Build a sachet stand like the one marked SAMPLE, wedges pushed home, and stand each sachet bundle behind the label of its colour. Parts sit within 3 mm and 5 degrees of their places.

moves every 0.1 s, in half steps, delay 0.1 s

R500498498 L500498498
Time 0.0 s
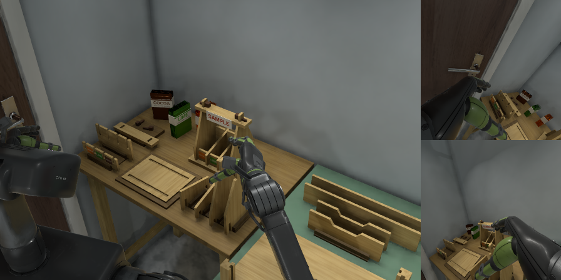C537 R500682470438555556544465583096t515488623i521606624m504606625r487607622l472604602e541712367 L379688505563546562569503428096t515512623i521394624m504394625r487393622l472396602e306709438

hold
Li501500500r500511501l500502501
Li502500500m501500500r500542494l502524507
Li502500500m502500500r502563467l506554496
Lr503550448l507561468
Lr502523457l505538455
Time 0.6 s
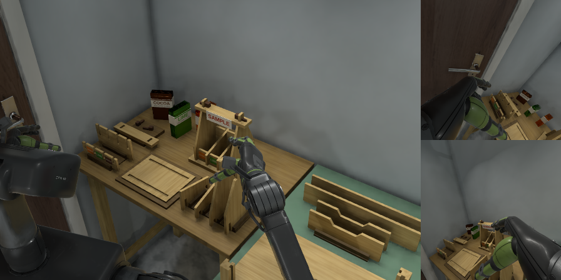C537 R500682470438555556544465583096t515488623i521606624m504606625r487607622l472604602e541712366 L379688504563546562569503428096t515512623i523395624m505394625r488450602l476438605e306709438

Ll501511465
Ll500500486
Lt500499500i501501500m500501500r500499495l500499494
L501502504501500506500t500488501i500515501m500512500
L505508511501502514500i500515501
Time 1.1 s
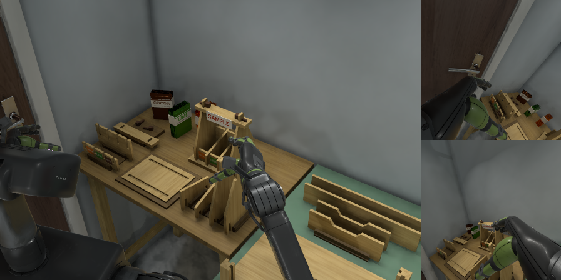C537 R500682470438555556544465583096t515488623i521606624m504606625r487607622l472604602e541712366 L379688505563547562569503428096t515511623i524396625m506395625r490460568l478462561e306709438

L509514521503504522500t500486501i500513500m500512500
L510518526503506530500t500488500i500511500m500512500
L511522530504508536500t500487500i500512500m500512500
L513524532504508538500t500488500i500512500m500512500
L513524532502508538500t500489500i500512500m500512500
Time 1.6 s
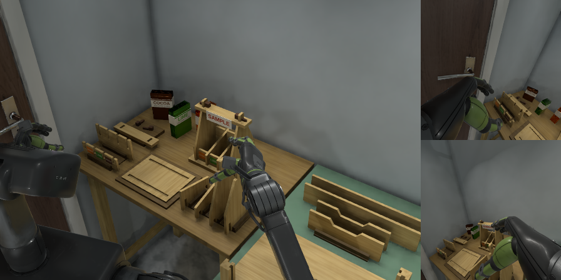C537 R500682470438555556544465583096t515488623i521606624m504606625r487607622l472604602e541712366 L382693511552560561562522425057t515490624i523420625m506416625r490460566l478461560e308708442

L513524532500510537500t500490500i500512500m500512500
L513524532500512537500t500491500i500511500m500512500
L513524532502512536500t500491500i500505500m500507500
L514524534500512535500t500495500i500503500m500505500e513492520
L514526534498514535500t500496500m500504500
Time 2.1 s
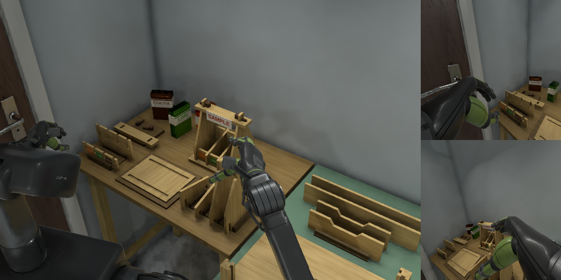C537 R500682470438555556544465583096t515488623i521606624m504606625r487607622l472604602e541712367 L385701520534575557542542419026t515475625i523434625m506432625r490460566l478461560e313707448

L512526534498514535500t500499500m500501500
L512526534497516533500t501493498i500504499m500504498r500500499l501500499
L514526534497516533500t500499500i500501500m500501500r501500500l501500500
L514526534495516534500t500494499i500503499m500503499r500500499l500500499
L514528534495518532500t500491498i499504499m500504499r500500497l500500497
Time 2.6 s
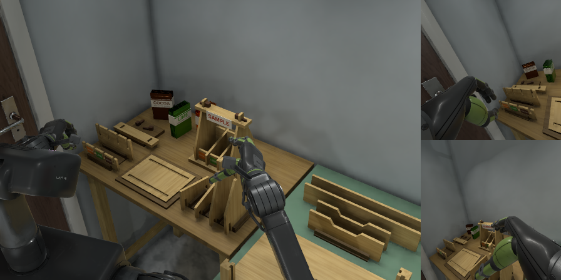C537 R500682470438555556544465583096t515488623i521606624m504606625r487607622l472604602e541712367 L388709530515585551515549414018t515470624i524437625m506436625r490460566l479461560e317706453

L514528536493518532500t500501500i500498500m501499500r499500500l500499500
L514528536493518532500r500500501l500500501
L514528536492520530500m500497501r500500502
L514528536490520529500
L514528536488520529500
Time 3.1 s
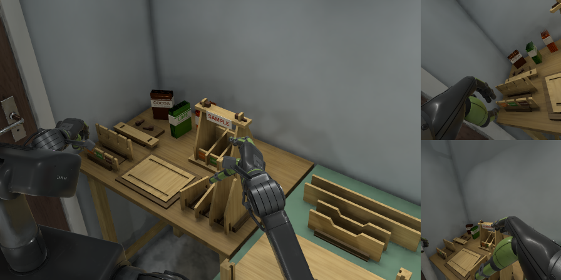C537 R500682470438555556544465583096t515488623i521606624m504606625r487607622l472604602e541712367 L391718540497590543485542411020t515470624i523436625m506436625r490460566l478461559e324704459

L514530536488522529500
L513530538488522529500
L513530538488522527500e537480527
L515530540485522526500
L515530540485522526500
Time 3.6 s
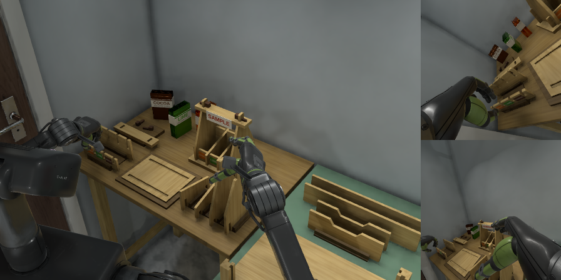C537 R500682470438555556544465583096t515488623i521606624m504606625r487607622l472604602e541712366 L395727550480592534458523412020t515471624i524435625m506436625r490460566l478461559e333701466

L515530538483522524500
L512526534484520522500
L510522526487518517500
L506512517494512510500
R498498498 L502504508
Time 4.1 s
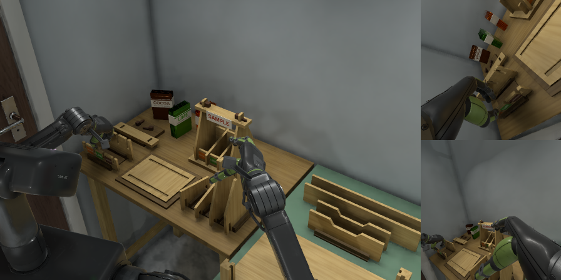C537 R500682470438555556544465583096t515488623i521606624m504606625r487607622l472604602e541712366 L398735560467591526439501420020t515471624i524435625m506436625r490460566l478461559e347696472

L498500500500500500500
hold
L500498498500500500500
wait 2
L498496498
hold
L495494497
hold
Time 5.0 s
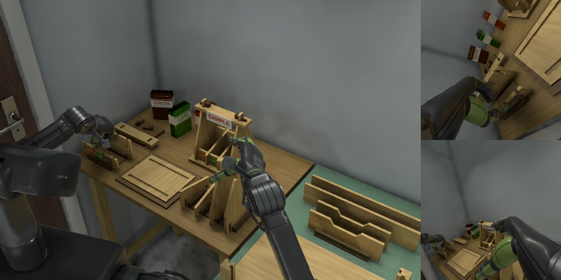C537 R500682470438555556544465583096t515488623i521606624m504606625r487607622l472604602e541712366 L399736560467591526439500421020t515471624i524435625m506436625r490460566l478461559e349696473

hold
hold
L498512498500502498500
L495528497
L490536500
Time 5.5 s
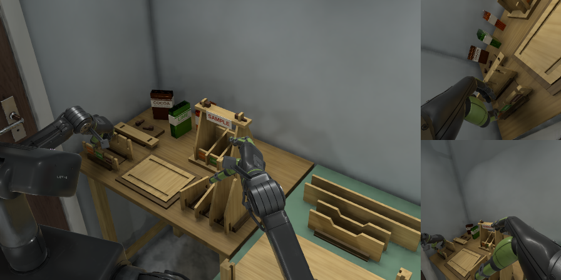C537 R500682470438555556544465583096t515488623i521606624m504606625r487607622l472604602e541712366 L398736560467591526438500421020t515471624i524435625m506436625r490460566l478461559e348696472

L489534505
L487532507
L489526506
L493514504
L496504501
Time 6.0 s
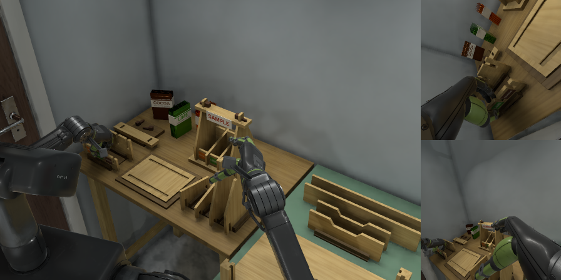C537 R500682470438555556544465583096t515488623i521606624m504606625r487607622l472604602e541712366 L396746562468591526438500421020t515471624i524435625m506436625r490460566l478461559e348700471

hold
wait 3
L500500498
hold
hold
hold
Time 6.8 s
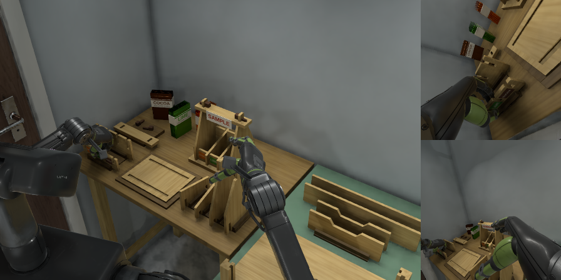C537 R500682470438555556544465583096t515488623i521606624m504606625r487607622l472604602e541712366 L395747562468591526438500421020t515471624i524435625m506436625r490460566l478461559e349701471

Lt500496500i500504500m500504500
hold
Li500504500m500504500
Lt500497500i500504500m500504500
Lt500497500i500504500m500504500
Li500504500m500505500
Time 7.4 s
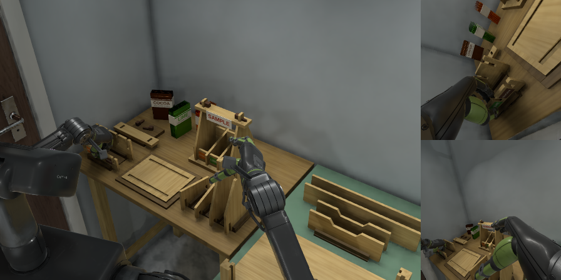C537 R500682470438555556544465583096t515488623i521606624m504606625r487607622l472604602e541712366 L395747562468591526438500421011t515467624i524440625m506441625r490460566l478461559e349701471

Lt500497500i500505500m500505500
Lt500499500i500505500m500502500
Lt500497499i500502499m500502499
Lt501488496i499505498m500505497r500500498l501499498
Lt502480492i498508496m499509495r500500497
Lt502479492i497510496m499510495l501499497
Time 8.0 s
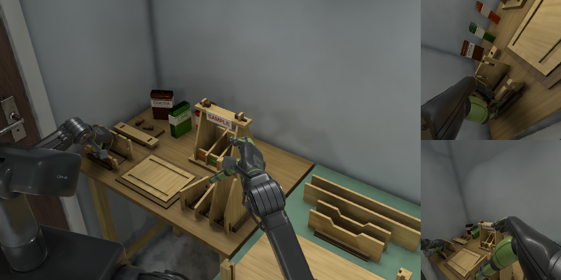C537 R500682470438555556544465583096t515488623i521606624m504606625r487607622l472604602e541712366 L395747562468591526438500421005t516464624i524444625m506445625r490460565l478461559e349701471

L500490498t502479492i497511496m499511495r500500497
L500476498r500500497l500500498
L498466498r500500497l500500498
L498464498r500500497l500500498
L500470498
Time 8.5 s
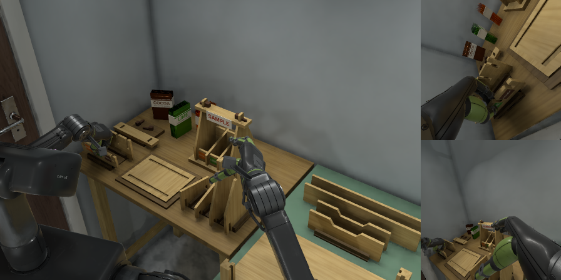C537 R500682470438555556544465583096t515488623i521606624m504606625r487607622l472604602e541712366 L395743562468591526438501422003t515463624i523445625m505445625r490460561l479460555e348699472

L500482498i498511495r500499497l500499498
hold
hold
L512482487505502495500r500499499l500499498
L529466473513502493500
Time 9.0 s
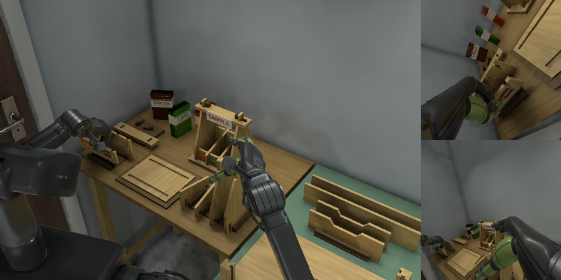C537 R500682470438555556544465583096t515488623i521606624m504606625r487607622l472604602e541712366 L395739562468591526438500421003t515463624i523445625m505446625r490459557l478459552e348698472

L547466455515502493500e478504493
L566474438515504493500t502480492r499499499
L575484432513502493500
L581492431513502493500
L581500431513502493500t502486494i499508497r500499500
